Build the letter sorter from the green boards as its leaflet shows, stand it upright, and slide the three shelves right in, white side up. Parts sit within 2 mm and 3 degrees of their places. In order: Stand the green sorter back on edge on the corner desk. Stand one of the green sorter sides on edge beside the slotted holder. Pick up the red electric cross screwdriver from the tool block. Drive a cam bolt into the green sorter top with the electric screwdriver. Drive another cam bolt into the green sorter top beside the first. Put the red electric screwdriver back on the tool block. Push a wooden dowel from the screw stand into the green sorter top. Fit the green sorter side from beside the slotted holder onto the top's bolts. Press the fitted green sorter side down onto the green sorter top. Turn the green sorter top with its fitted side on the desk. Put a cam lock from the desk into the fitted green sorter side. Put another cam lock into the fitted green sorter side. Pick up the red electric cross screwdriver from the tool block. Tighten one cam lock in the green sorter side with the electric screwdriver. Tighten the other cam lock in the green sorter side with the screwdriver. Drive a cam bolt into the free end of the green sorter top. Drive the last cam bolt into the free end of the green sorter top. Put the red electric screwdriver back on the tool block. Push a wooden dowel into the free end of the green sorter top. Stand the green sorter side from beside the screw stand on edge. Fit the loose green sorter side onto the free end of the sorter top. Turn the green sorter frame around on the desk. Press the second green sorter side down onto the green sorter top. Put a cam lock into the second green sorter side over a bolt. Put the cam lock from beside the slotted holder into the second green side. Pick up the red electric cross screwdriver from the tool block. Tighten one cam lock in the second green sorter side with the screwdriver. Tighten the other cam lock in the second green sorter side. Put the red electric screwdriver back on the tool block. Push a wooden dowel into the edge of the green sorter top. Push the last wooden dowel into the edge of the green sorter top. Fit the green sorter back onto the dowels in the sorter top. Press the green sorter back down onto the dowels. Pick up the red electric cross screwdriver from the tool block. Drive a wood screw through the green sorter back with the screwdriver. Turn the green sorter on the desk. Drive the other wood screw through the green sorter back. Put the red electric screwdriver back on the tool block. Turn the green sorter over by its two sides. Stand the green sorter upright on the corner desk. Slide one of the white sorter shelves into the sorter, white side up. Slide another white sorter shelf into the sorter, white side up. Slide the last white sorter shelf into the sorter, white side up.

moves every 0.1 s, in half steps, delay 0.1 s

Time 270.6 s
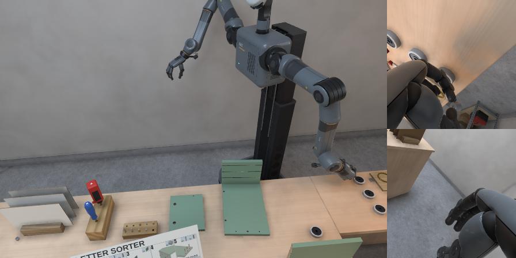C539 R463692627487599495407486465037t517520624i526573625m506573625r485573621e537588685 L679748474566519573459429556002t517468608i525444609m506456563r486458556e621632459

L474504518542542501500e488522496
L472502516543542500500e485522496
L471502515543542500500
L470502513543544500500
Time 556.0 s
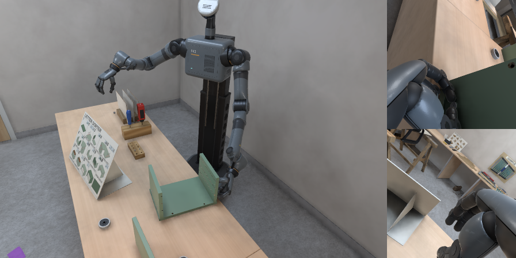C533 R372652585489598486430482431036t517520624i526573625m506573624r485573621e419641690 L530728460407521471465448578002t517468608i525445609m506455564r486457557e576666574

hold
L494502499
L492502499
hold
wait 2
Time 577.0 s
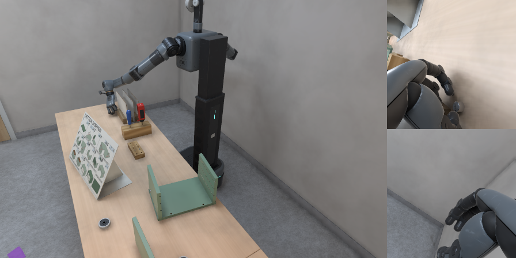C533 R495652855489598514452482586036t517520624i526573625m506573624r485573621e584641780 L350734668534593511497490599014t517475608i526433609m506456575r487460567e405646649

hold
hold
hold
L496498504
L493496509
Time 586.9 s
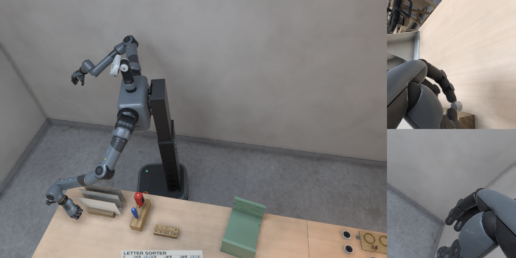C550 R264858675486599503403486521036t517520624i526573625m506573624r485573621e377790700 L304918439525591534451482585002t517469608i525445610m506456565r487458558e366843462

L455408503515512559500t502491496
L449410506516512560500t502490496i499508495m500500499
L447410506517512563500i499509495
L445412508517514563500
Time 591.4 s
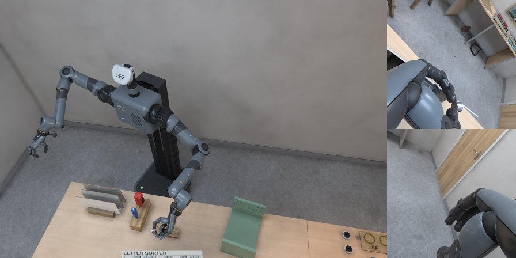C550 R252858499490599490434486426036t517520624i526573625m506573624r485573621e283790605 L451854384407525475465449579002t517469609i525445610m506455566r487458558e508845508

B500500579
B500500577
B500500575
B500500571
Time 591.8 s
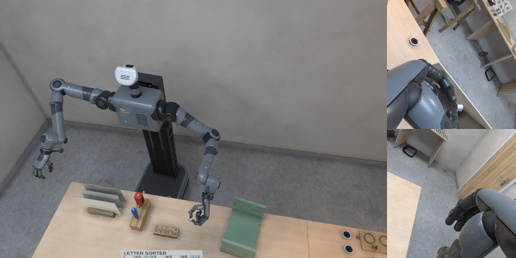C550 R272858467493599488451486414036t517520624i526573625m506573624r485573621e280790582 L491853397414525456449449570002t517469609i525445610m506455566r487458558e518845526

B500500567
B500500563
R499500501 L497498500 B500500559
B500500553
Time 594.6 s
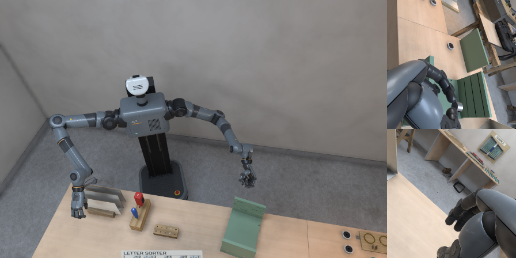C550 R333875418499599486494486401036t517520624i526573625m506573624r485573621e291807525 L561871451441525423424449541002t517468609i525445610m506455566r487458558e529862579

hold
L501518501
L502538504
L503562505
L503582505500498500500
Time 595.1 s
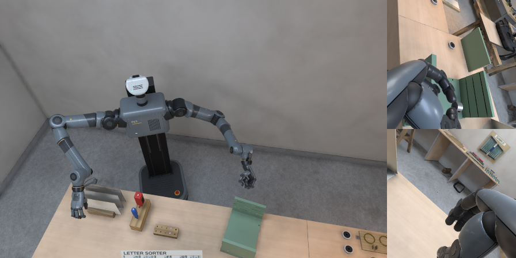C550 R333876418499599486494486401036t517520624i526573625m506573624r485573621e291807525 L561877452441525423424449541002t517468609i525445610m506455566r487458558e527865579

L503596505
L503604505
L503610505
L503608505500498500500t502493497
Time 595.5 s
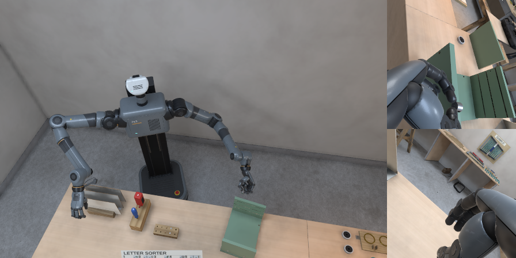C550 R333876418499599486494486401036t517520624i526573625m506573624r485573621e291807525 L562895453442525423424449540002t517468608i525445610m506455566r487458558e524870579

L505608507t502492496i500506496m500500499r500500499
L505608507500498500500m500500498
L503596505t502491496i500507496
L503582505t502490495i499508495
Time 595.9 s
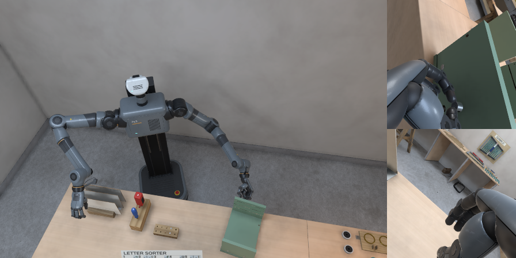C550 R334876418499599486494486401036t517520624i526573625m506573624r485573621e291807525 L563922454442524422424449540002t517468608i525445610m506455564r487458557e517879571

L502560504
L501538501i499509495r500499499
L501518501
Lt502491496i499508496
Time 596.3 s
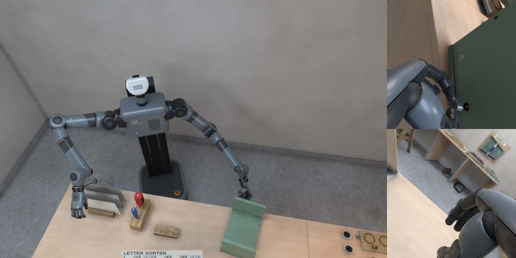C550 R334876418499599486494486401036t517520624i526573625m506573624r485573621e291807525 L563933455443524422424449540002t517468608i525445610m506455564r486457557e515880567

Lt502494497i500505497
L500500500r500501501
L500502500500498500500m500500501
L498502493496488502500r500501502
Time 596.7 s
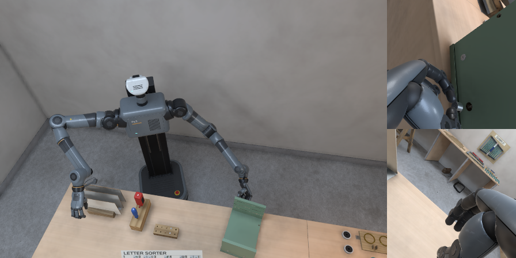C550 R333876418499599486494486401036t517520624i526573625m506573624r485573621e291808525 L564934455443525422424449540002t517468608i525445610m506455564r486457557e515881567

L494504486493482502500t501495498m500500502
L491504484495484503500
L490502481496490502500
hold
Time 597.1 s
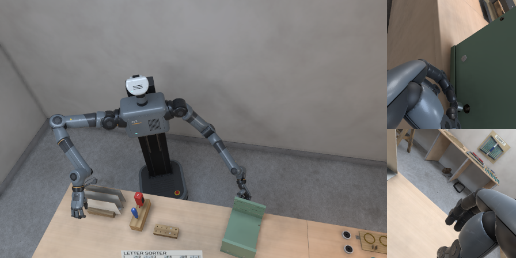C550 R333876418499599486494486401036t517520624i526573625m506573624r485573621e291808525 L563934452450521416421449534002t517468608i525445610m506455566r487458558e512883567

L498500496
hold
hold
L499500499
L496500496
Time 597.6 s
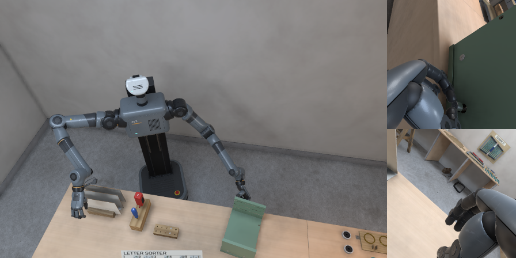C550 R334876418499599486494486401036t517520624i526573625m506573624r485573621e291808525 L562934450452520415420450533002t517468608i525445610m506455566r487458558e512883567

L495500493
L495500493
L497500495
L498500496e504496498
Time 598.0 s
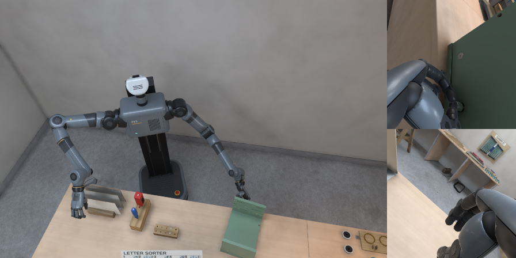C550 R333876418499599486494486401036t517520624i526573625m506573624r485573621e291808525 L561934449452520415420450533002t517468608i525445610m506455566r487458558e511883566

L498500496e504496498
L500500494e503498497
L498500496
L498498496
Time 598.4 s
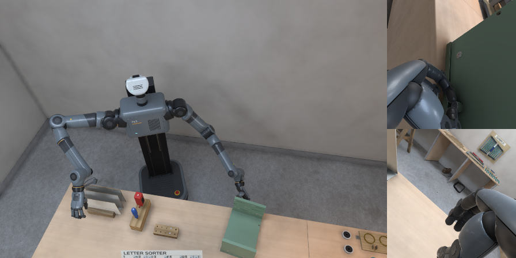C550 R334876418499599486494486401036t517520624i526573625m506573624r485573621e291808525 L561935448452520415420449533002t517468608i525445610m506455566r487458558e512883565

hold
R499500501 L497498495
hold
R497500500
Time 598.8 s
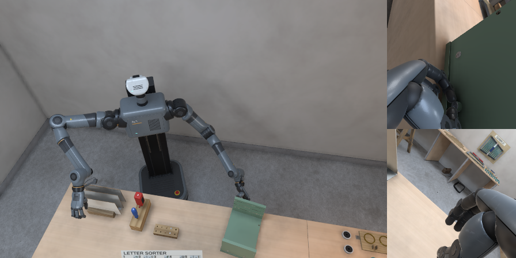C550 R334876418499599486494486401036t517520624i526573625m506573624r485573621e291807525 L561935448452520415420449533002t517468608i525445610m506455566r487458558e512883565

Lt502493497i500506496m500500499
Li500507496r500500499
Lt502491496i500508495m500500498r500499499
L500500500500496500500
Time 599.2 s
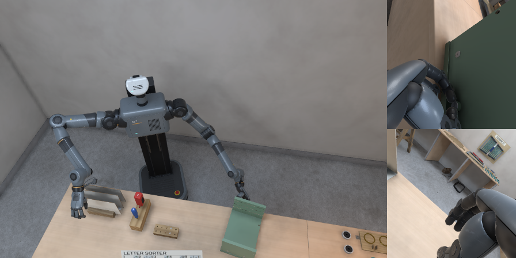C550 R333876418499599486494486401036t517520624i526573625m506573624r485573621e291807525 L561935447452520415420449533002t517468608i525445610m506455565r487458558e512883565

L499500499500492500500t502490496i499509495r500499499
L499500501500490500500
L499498499500492500500t502491496i499508495
R503500500 L500498500500494500500t502491496i499509494
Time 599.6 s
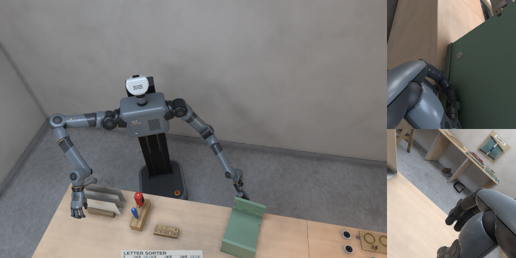C550 R333876418499599486494486401036t517520624i526573625m506573624r485573621e291807526 L560934447457520412418449528001t517468608i525445610m506455564r486457557e510884566

Lt502492496
L500500497t502492497i499508495
Lt502493497
hold
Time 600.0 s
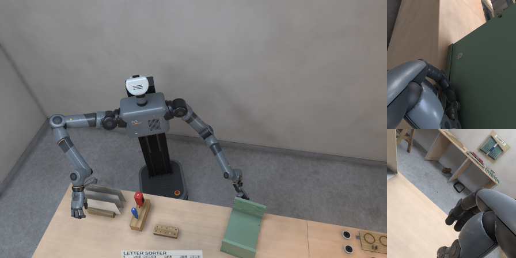C550 R333876418499599486494486401036t517520624i526573625m506573624r485573621e291807525 L560934447458520411418449527001t517468608i525445610m506455564r486457557e510885566

L500500497t502491496i499509494
L498498496
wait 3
L500500497
R497500500 L498500496
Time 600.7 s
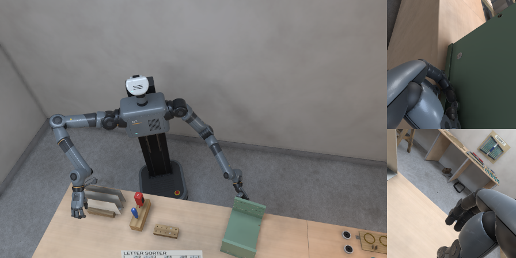C550 R334876418499599486494486401036t517520624i526573625m506573624r485573621e291807525 L560934447458520411418449527001t517468608i525445610m506455564r486457557e510885566

hold
hold
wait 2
L498500496
hold
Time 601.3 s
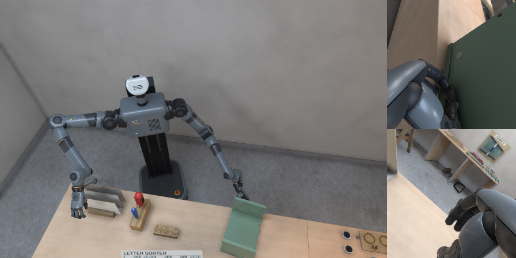C550 R333875418499599486494486401036t517520624i526573625m506573624r485573621e291807525 L560934446458520411418449527001t517468608i525445610m506455564r486457557e509885566

hold
L497500497
L498500496
L498500496
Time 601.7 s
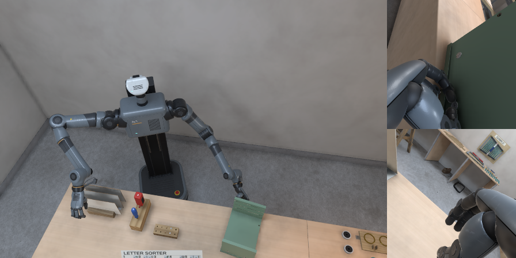C550 R333875418499599486494486401036t517520624i526573625m506573624r485573621e291807525 L560934446458520411418449527002t517468608i525445610m506455564r486457557e509885565

hold
R501500499 L500500500
hold
R500500500
Lt502493497i500507495
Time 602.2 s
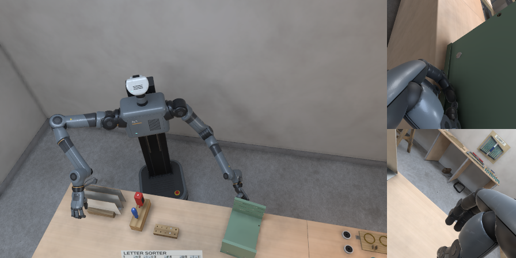C550 R333876418499599486494486401036t517520624i526573625m506573624r485573621e291807525 L560934446458520411418449527002t517468608i525445610m506455564r486457557e509885565

Lt501498499i500503498
Lt500501500i500499500
Lt500502500
Lt500503500i500497500
Lt500503500i500497500
Lt500505500i501492500m500500502r500501501
Lt500507500i501487500m500501505r500501505
Lt500504500i501487499m500500506
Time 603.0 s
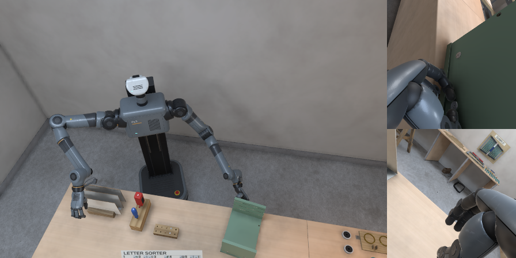C550 R333876418499599486494486401036t517520624i526573625m506573624r485573621e291807525 L560934446458520411418449527009t517473608i525439609m506455565r486457557e509885565

Lt500501500i501491499m500500506r500501505
Lt500499500i500498500m500500506r500501505
Li500503501r500501504
Lr500501503
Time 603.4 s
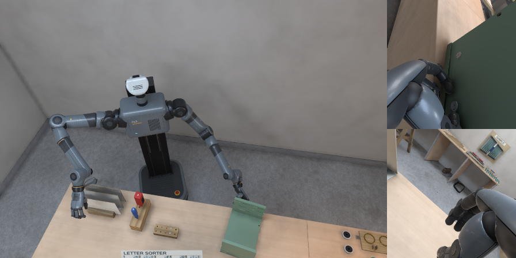C550 R333876418499599486494486401036t517520624i526573625m506573624r485573621e291807525 L560934446458520411418449527017t517475608i526428609m506456572r487459563e509885565

Li500503500m500500501
L501500501i500502500
L503500511t500499500
L504498520
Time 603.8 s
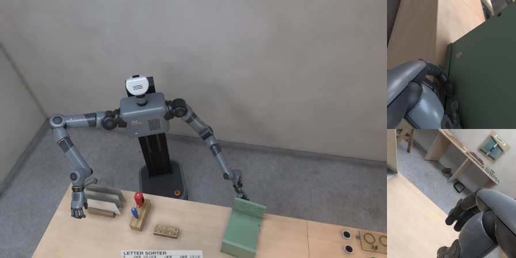C550 R333876418499599486494486401036t517520624i526573625m506573624r485573621e291807525 L560934446458520411418449527014t517475608i526433609m506456574r487460566e509885566

L490494520
L475490516
L472492507
L479492497
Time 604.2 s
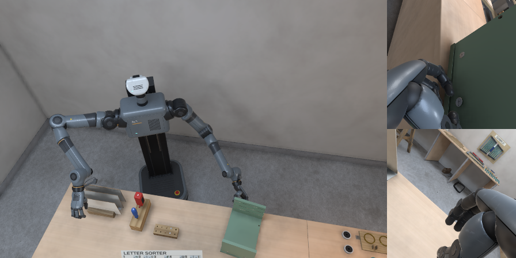C550 R334875418499599486494486401036t517520624i526573625m506573624r485573621e291807525 L558934450458521411418449527013t517474608i526433609m506456574r487460566e508886570

L487496491
L494500489
L495500488
L495500488
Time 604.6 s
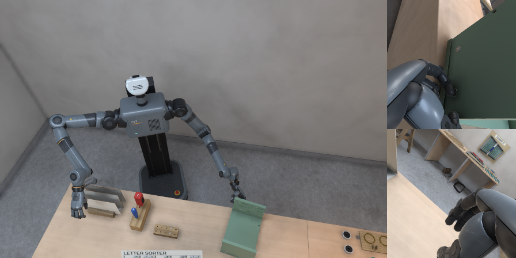C550 R333876418499599486494486401036t517520624i526573625m506573624r485573621e291807525 L555933448459520411418449527013t517474608i526433609m506456574r487460566e505888570

R497500500 L494498489
hold
Li500498501
hold
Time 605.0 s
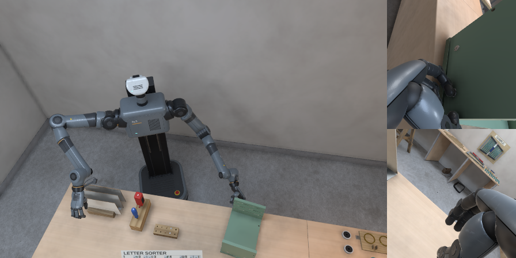C550 R333875418499599486494486401036t517520624i526573625m506573624r485573621e291807525 L554933447459520411418449527013t517474608i526434608m506456574r487460566e505888569

R503500500t500497500i500503500m500503500r500503500 L500500500
R511500499t500491500i501509500m500509500r499509500 L506498514
R523500501500502500500t500486500i501514500m500514500r499514500 L512494532500502500500i500498501
R537498503503504500500 L517480547i500499500e521484548
R551496503 L522464554500502497500i500501500
